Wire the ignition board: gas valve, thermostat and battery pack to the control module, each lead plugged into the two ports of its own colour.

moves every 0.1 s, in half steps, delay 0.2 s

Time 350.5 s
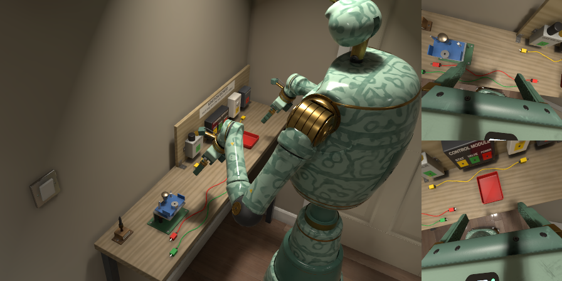C536 R571736630458587527553500585110e662710602 L500736541458587526553500585110e533710454

B522458495
B518466496
B513476497
B507486498
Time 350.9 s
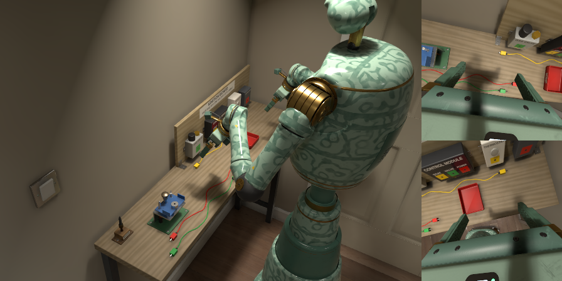C536 R578736653458587527555500584110e669710625 L505736566458587527555500584110e536710479

hold
hold
hold
hold
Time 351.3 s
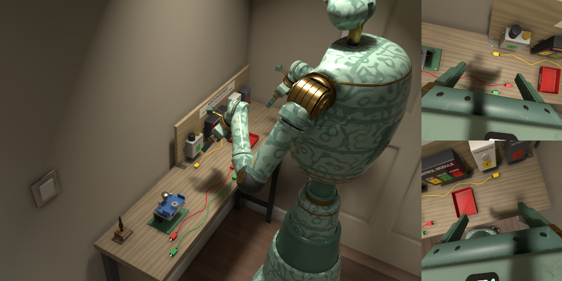C536 R579736659458587528555500584110e671710632 L506736572458587527555500583110e538710488

hold
hold
hold
R488518510500500500490 L496518504500500500490
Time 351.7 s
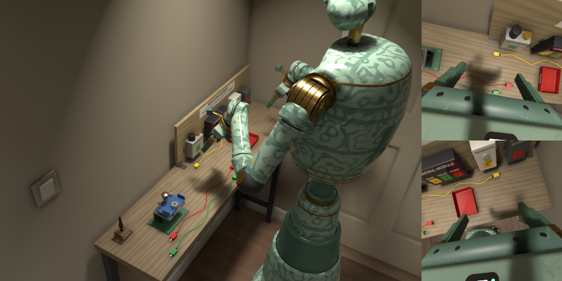C536 R579736659458587528555500583110e671710632 L506736571458587527555500583110e538710487

R476540527500498500472 L492538512500498500472
R463558540 L488556519
R457568550500498500482 L487568520500498500482
R454572550500496500500 L485574522500496500500
